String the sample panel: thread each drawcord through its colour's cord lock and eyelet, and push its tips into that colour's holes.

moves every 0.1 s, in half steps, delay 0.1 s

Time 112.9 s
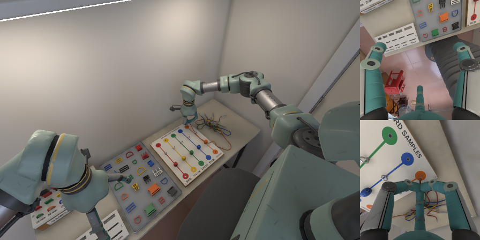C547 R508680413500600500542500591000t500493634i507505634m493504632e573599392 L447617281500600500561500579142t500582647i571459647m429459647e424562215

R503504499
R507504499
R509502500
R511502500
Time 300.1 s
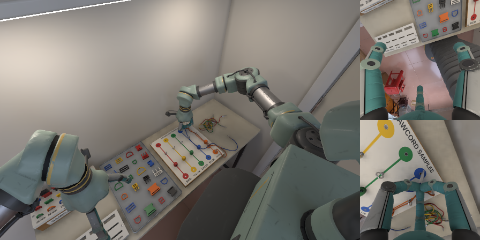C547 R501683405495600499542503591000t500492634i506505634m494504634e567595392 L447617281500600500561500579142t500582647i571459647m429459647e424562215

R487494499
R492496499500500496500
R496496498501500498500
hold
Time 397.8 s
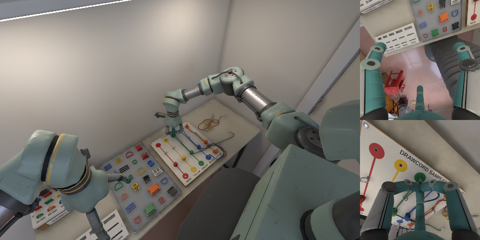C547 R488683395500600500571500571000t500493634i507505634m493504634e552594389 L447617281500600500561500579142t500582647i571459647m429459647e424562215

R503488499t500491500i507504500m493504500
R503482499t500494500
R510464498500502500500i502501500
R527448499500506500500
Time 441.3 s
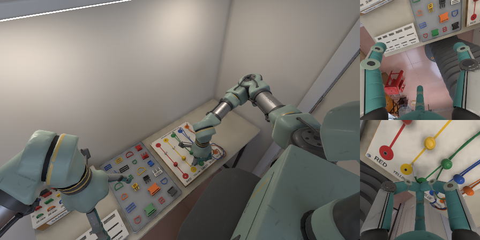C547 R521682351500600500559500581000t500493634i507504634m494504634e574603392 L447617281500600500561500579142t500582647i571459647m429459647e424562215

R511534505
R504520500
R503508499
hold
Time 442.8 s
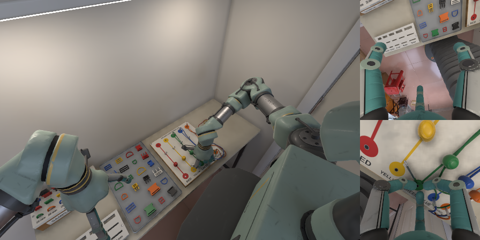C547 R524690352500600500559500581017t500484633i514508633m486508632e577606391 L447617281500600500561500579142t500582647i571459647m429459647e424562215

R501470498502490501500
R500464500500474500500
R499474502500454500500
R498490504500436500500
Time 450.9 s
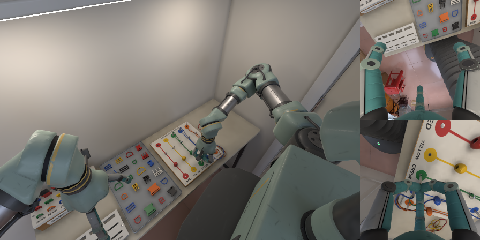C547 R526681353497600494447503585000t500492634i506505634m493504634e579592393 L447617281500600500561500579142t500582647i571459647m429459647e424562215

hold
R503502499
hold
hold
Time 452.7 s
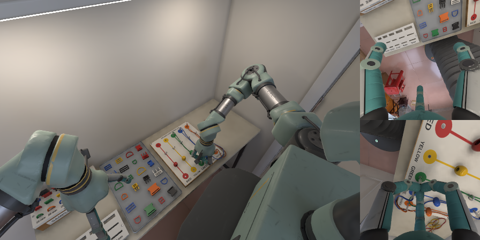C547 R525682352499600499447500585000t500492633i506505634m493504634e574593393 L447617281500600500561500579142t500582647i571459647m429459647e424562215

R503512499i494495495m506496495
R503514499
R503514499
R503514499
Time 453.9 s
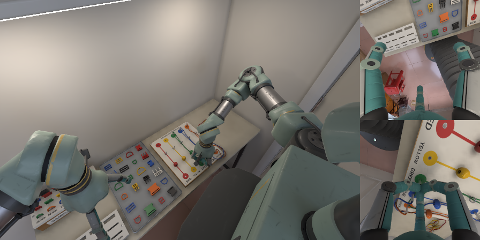C547 R525684352499600500447499585000t500493633i506506633m493504633e573594393 L447617281500600500561500579142t500582647i571459647m429459647e424562215

R503494499
R502492501
hold
R501494498t500505497i494495496m506496496
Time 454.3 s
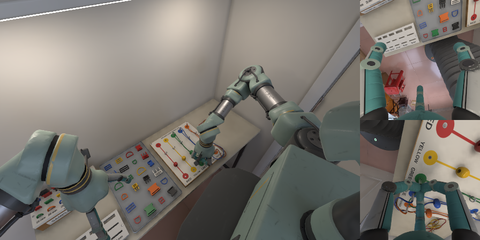C547 R525684352500600500447500585000t500493634i506506634m493504634e573594393 L447617281500600500561500579142t500582647i571459647m429459647e424562215

hold
hold
hold
R501494498t500504497i496496496m504497496
R501492498t500498498i501498497m500500498
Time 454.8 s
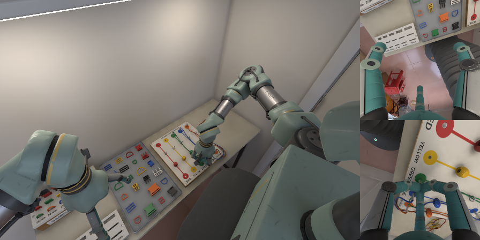C547 R525684352499600500447500585000t500493634i506505634m493504634e573594393 L447617281500600500561500579142t500582647i571459647m429459647e424562215

R501490498t500493499i506502498m494503498
R501488498t500491499i508503499m492504499
R501484498i507504500
R502478501500502500500
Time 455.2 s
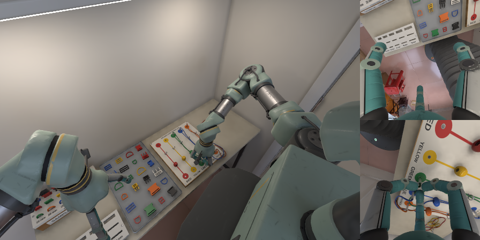C547 R525682352499600500447500585012t500485633i512507632m488507632e573593393 L447617281500600500561500579142t500582647i571459647m429459647e424562215

R508462517500514500500
R515450540500530500500
R526458573500556500500
R537478602500576500500
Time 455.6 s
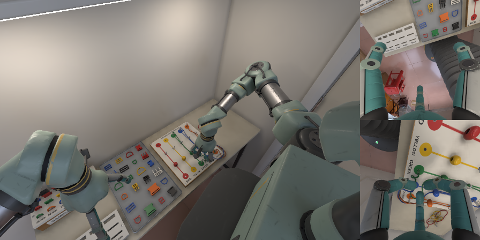C547 R526676356499600500457500590018t500483633i515508632m486508632e577589393 L447617281500600500561500579142t500582647i571459647m429459647e424562215

R543494618500590500500
R545498623500592500500
R545498625500594500500
R543498624501594498500
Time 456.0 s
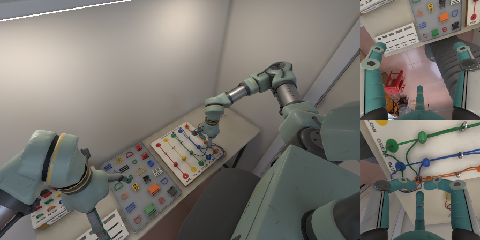C547 R534674378499600500511500599018t500483633i515509632m485508633e596589392 L447617281500600500561500579142t500582647i571459647m429459647e424562215

R544498623501594498500e542496490
R544498623501592498500
R544496623502592501500
R544498623502594501500
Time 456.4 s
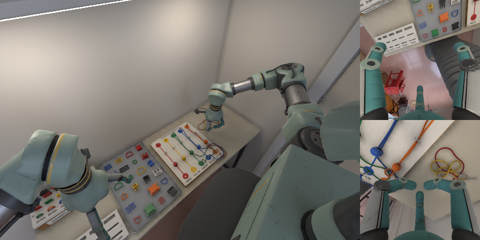C547 R541675401500600499565500576018t500483633i515509632m485508633e605589389 L447617281500600500561500579142t500582647i571459647m429459647e424562215

R544502623503594499500
R543510620501590498500
R536536606503580499500
R532562589502568501500
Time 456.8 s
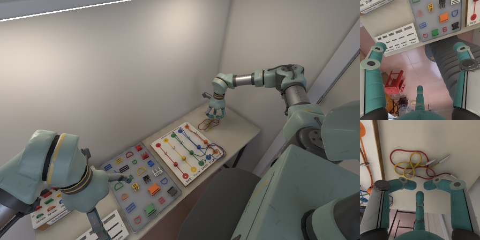C547 R549676423500600499596500528018t500483633i515509632m485508633e606590389 L447617281500600500561500579142t500582647i571459647m429459647e424562215

R524570563502550501500
R516558542502534501500
R507532519
R502512505503506499500
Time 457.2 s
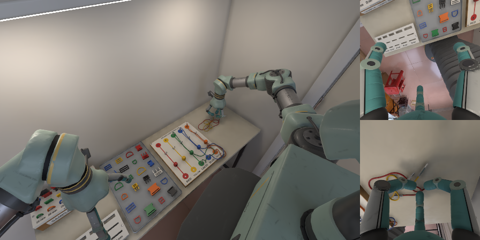C547 R553688435500600499600500497018t500483633i515509632m485508633e599596391 L447617281500600500561500579142t500582647i571459647m429459647e424562215

hold
hold
hold
hold
hold
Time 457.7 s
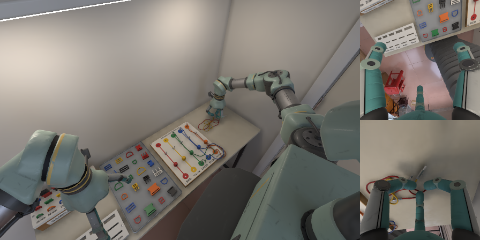C547 R553689435500600500600500496018t500483633i515509632m485508633e598597391 L447617281500600500561500579142t500582647i571459647m429459647e424562215

hold
hold
R500494496
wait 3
R494512508500514500500
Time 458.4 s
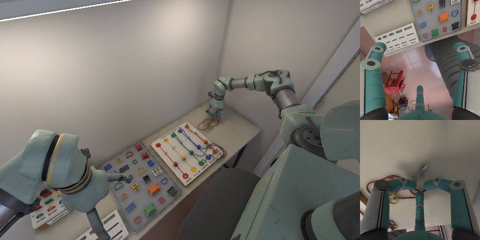C547 R553689435500600500600500496018t500483633i515509632m485508633e598597391 L447617281500600500561500579142t500582647i571459647m429459647e424562215

R492528518500526500500
R491534516500524500500
R497528507500514500500
hold
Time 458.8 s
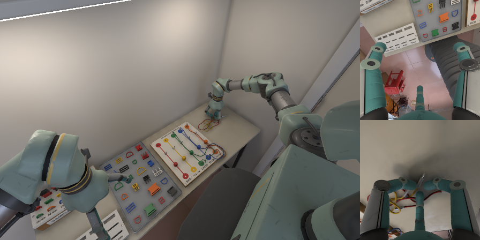C547 R552694438501600500599499484018t500483633i515509632m485508633e593600391 L447617281500600500561500579142t500582647i571459647m429459647e424562215

R501504498502502501500
hold
hold
hold
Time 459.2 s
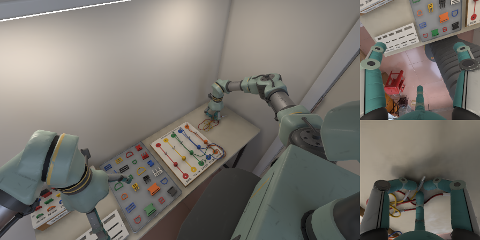C547 R552695438500600500599500483017t500484632i514509632m486508632e592601391 L447617281500600500561500579142t500582647i571459647m429459647e424562215

Rt500504500i497498500m504499500
Rt500505500i496498500m504498500
hold
Rt500504500i496498500m504498500
Rt500504501i496498501m504498501
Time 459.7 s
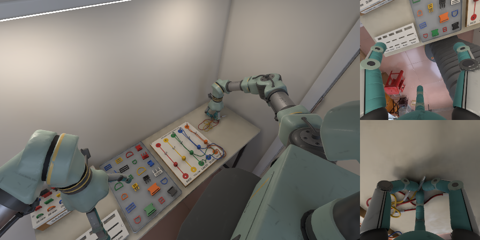C547 R552695438500600500599500483009t500488632i511507632m489506632e592601391 L447617281500600500561500579142t500582647i571459647m429459647e424562215

Rt500499501i496497501
Rt500498500i496497500m499500500
Ri495496499
Ri495496499
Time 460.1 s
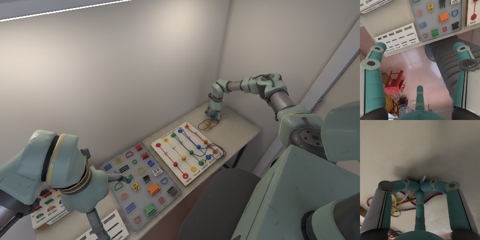C547 R552695438500600500599500483006t500488633i508505633m491506633e592601391 L447617281500600500561500579142t500582647i571459647m429459647e424562215

hold
Ri496496500
Ri496496500
Ri498497500
Rt500503498i498497497m504498498
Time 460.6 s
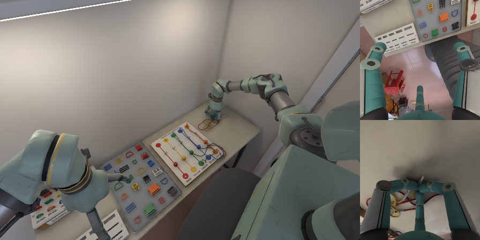C547 R552695439500600500598500483005t500486633i503503633m489506633e592601391 L447617281500600500561500579142t500582647i571459647m429459647e424562215

Rt500505498i496496496m506497497
hold
R500498496t500504498
R500496496
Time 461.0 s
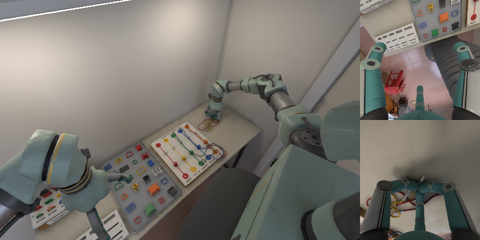C547 R552695439500600500599500483003t500487633i503504633m491505632e592601391 L447617281500600500561500579142t500582647i571459647m429459647e424562215

R500492496
R500488496
R500480496
R500460491
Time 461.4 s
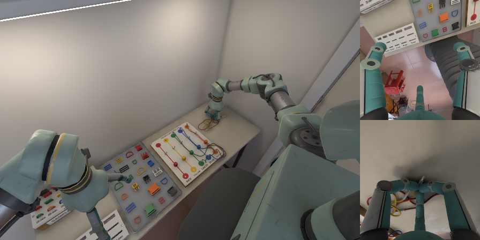C547 R552694438500600500599500483003t500487633i503504633m491505632e593601391 L447617281500600500561500579142t500582647i571459647m429459647e424562215

R499436487
R499414482501502503500
R499402478
R499390473503506508500
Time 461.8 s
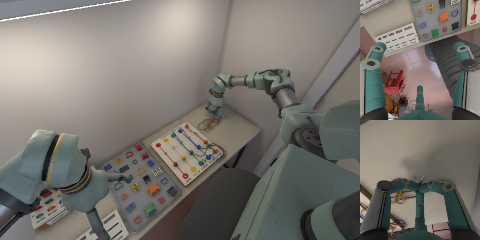C547 R552683436499600501598501482003t500487633i503504633m491505632e597596391 L447617281500600500561500579142t500582647i571459647m429459647e424562215

R498384471504508511500
R501378470506512516500
R499378469505514518500
R501378470505514518500
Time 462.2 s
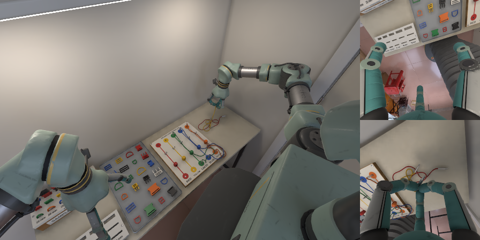C547 R551662432492600504597509477003t500487632i503504633m491505632e609589388 L447617281500600500561500579142t500582647i571459647m429459647e424562215

R499380469505514518500
R498380471505512518500
R499380469505512518500
R499378469503512517500
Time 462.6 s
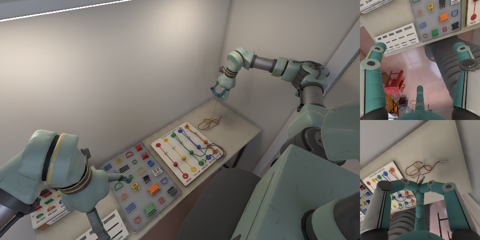C547 R551641427481598509593521470003t500487632i503504633m491505632e620585383 L447617281500600500561500579142t500582647i571459647m429459647e424562215

R499378469503514517500
R498380471503514519500
R498388471503512517500
R500408476502510514500
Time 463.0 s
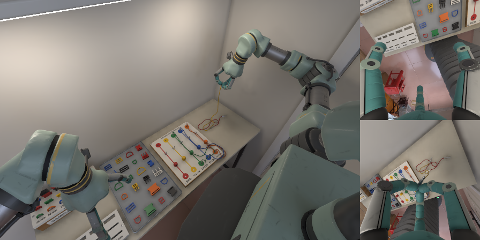C547 R550619422471595514587532463003t500487632i503504633m491505632e625584380 L447617281500600500561500579142t500582647i571459647m429459647e424562215

R499434482502506510500
R500464489
hold
R500494496
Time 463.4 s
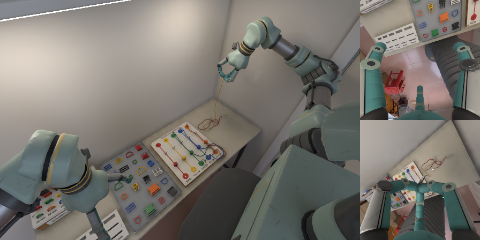C547 R550608419466593516584537460003t500487632i503504633m491505632e626583380 L447617281500600500561500579142t500582647i571459647m429459647e424562215

hold
hold
hold
hold
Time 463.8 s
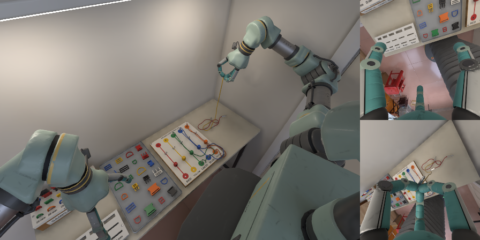C547 R550608419466593516584537460003t500487632i503504633m491505632e626583380 L447617281500600500561500579142t500582647i571459647m429459647e424562215

hold
hold
hold
hold
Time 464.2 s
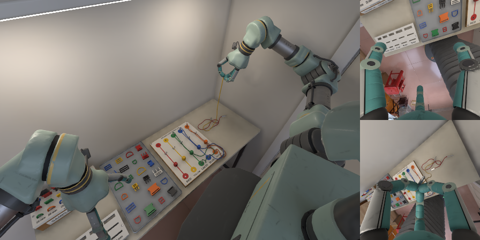C547 R550608419466593516584537460003t500487632i503504633m491505632e626583380 L447617281500600500561500579142t500582647i571459647m429459647e424562215

hold
hold
hold
hold
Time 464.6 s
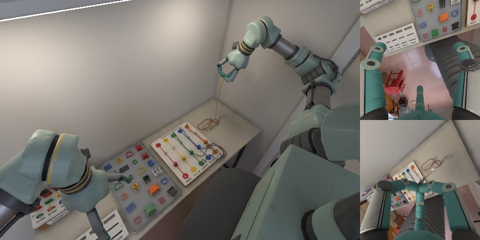C547 R550608419466593516584537460003t500487632i503504633m491505632e626583380 L447617281500600500561500579142t500582647i571459647m429459647e424562215

hold
hold
hold
hold
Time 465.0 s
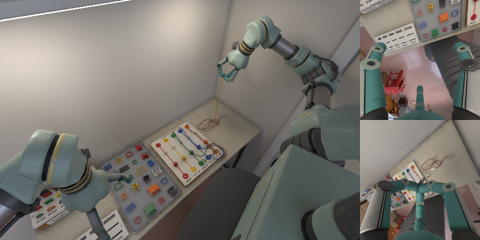C547 R550608419466593516584537460003t500487632i503504633m491505632e626583380 L447617281500600500561500579142t500582647i571459647m429459647e424562215

hold
hold
hold
hold
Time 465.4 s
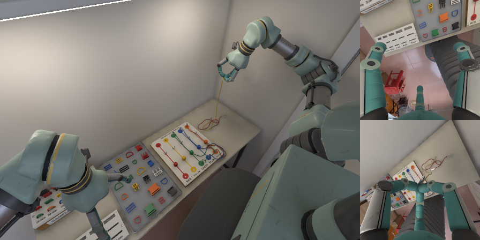C547 R550608419466593516584537460003t500487632i503504633m491505632e626583380 L447617281500600500561500579142t500582647i571459647m429459647e424562215

hold
hold
hold
hold
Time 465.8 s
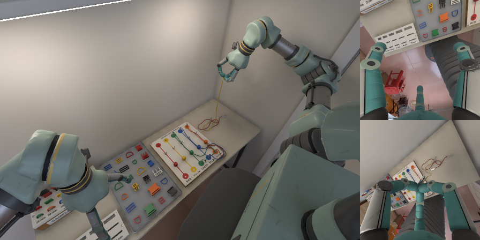C547 R550608419466593516584537460003t500487632i503504633m491505632e626583380 L447617281500600500561500579142t500582647i571459647m429459647e424562215

R508464497499512508500
R516428494497524516500
R526384492492538527500
R531362490490546533500
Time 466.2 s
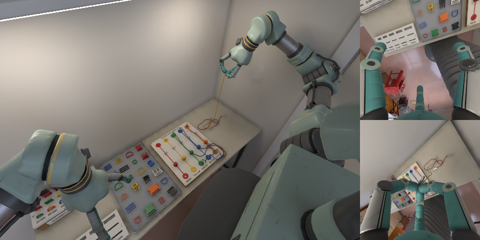C547 R551601419462591518577542452003t500487632i503504633m491505632e627582379 L447617281500600500561500579142t500582647i571459647m429459647e424562215

R534346489485550537500
R534344489485550539500
R534342489482548540500
R535344491480546539500
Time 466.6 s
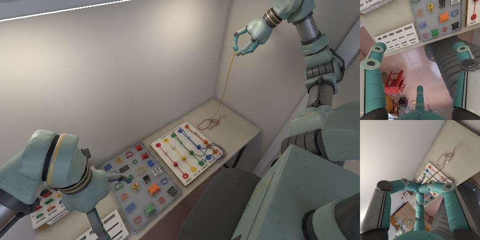C547 R557574418448582524548551428003t500487633i503504633m491505632e627579379 L447617281500600500561500579142t500582647i571459647m429459647e424562215

R534348489478544538500
R534372489482536536500
R525462487495512515500
R516564488513484491500
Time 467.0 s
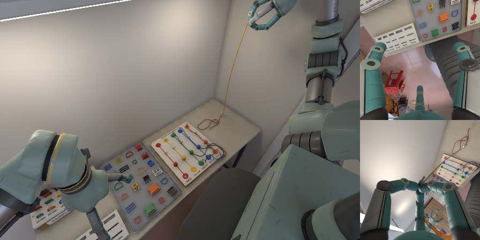C547 R563548417437572529515548414003t500487633i503504633m491505632e622570381 L447617281500600500561500579142t500582647i571459647m429459647e424562215

R507634485524464471500
R502652477527456464500
R489648460525450459500
R480642443523444453500
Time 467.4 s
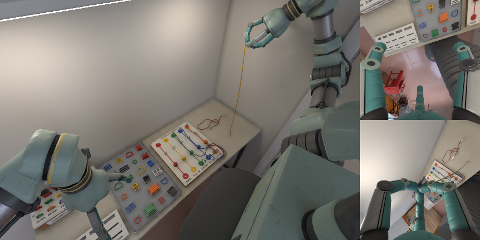C547 R564571414443578527541555427003t500487633i503504633m491505632e630580377 L447617282500600500561500579142t500582647i571459647m429459647e424562215

R471636432518438451500e516526490 Le499502502
R472636430516436450500
R473636433511436452500
R475640438509436456500
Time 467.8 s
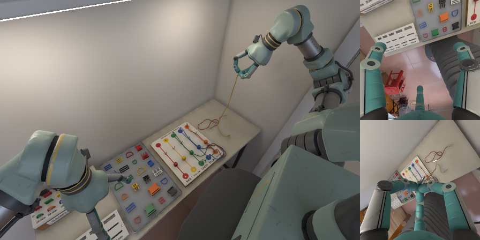C547 R559597403461590519579543456003t500487633i503504633m491505632e635586373 L447617281500600500561500579142t500582647i571459647m429459647e424562215

R479644444505436460500
R482646452503438464500
R487648461500444467500
R490650469498448471500
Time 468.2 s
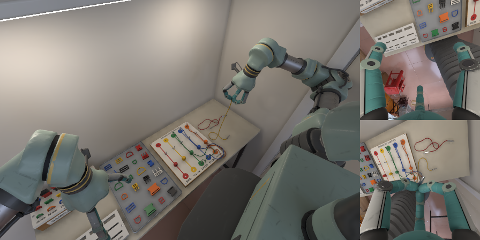C547 R556625393480597510598521493003t500487633i503504633m491505632e635587374 L447617281500600500561500579142t500582647i571459647m429459647e424562215

R494652475496450474500
R493652477495452478500
R482640468495458482500
R463622451496464485500e419508549
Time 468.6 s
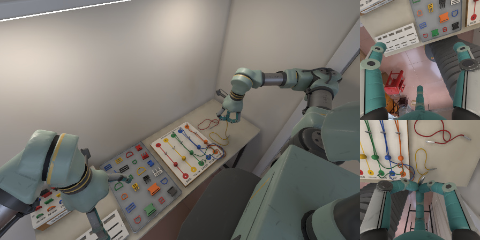C547 R555653389494600502597505524003t500487633i503504633m491505632e629588378 L447617281500600500561500579142t500582647i571459647m429459647e424562215

R439584431498476490500e399506553
R420550416498486495500e382504552
R410524407e377510545
R407514404e366512539
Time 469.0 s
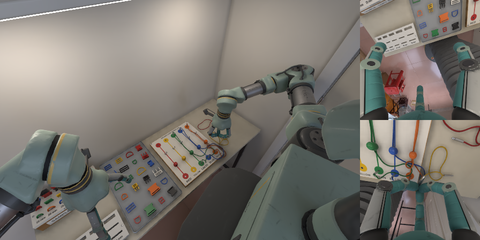C547 R544668377500600500593500538003t500487633i503504633m491505632e613589387 L447617281500600500561500579142t500582647i571459647m429459647e424562215

R407512404
R407512404
R406512403
R406512403
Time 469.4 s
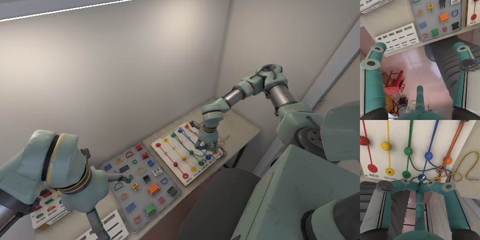C547 R527671359501600500593499538003t500487633i503504633m491505632e588592393 L447617281500600500561500579142t500582647i571459647m429459647e424562215

R408516406
R415522416
R442538443
R469554475
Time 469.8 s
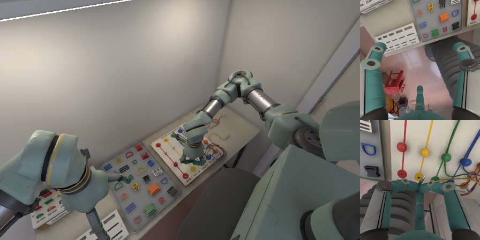C547 R510675343501600500593499538003t500487633i503504633m491505632e561598391 L447617281500600500561500579142t500582647i571459647m429459647e424562215

R496560509
R508556526
R507542534
R501528531
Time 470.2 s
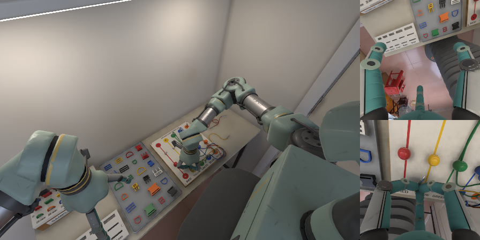C547 R508686344501600500593500538003t500487633i503504633m491505632e557605389 L447617281500600500561500579142t500582647i571459647m429459647e424562215

R495512520
hold
R500498500
hold
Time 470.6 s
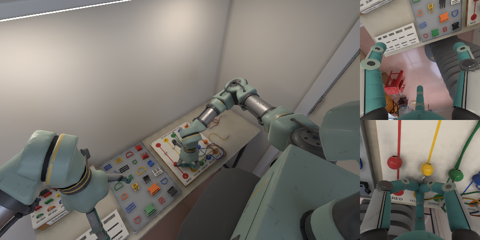C547 R508689348500600500593500538003t500487633i503504633m491505632e559606389 L447617281500600500561500579142t500582647i571459647m429459647e424562215

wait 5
R502498501
hold
hold
hold
R499498502
R496500505
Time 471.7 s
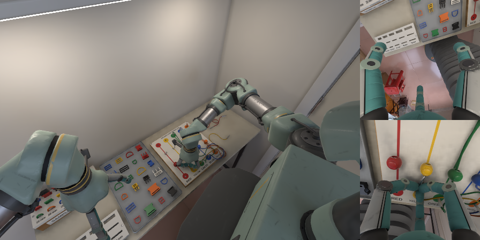C547 R508689348500600500593500538003t500487633i503504633m491505632e560606389 L447617281500600500561500579142t500582647i571459647m429459647e424562215

R492498507
R495498506
R499498508
R500498509
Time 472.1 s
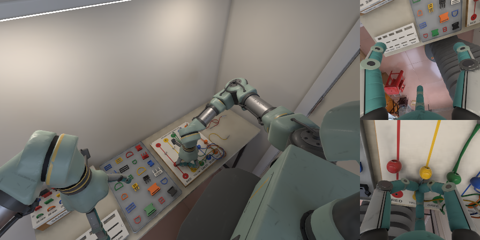C547 R507689349500600500593500538003t500487633i503504633m491505632e559606389 L447617281500600500561500579142t500582647i571459647m429459647e424562215

R500498509
R499496506
R500498504
R498498504t500504498
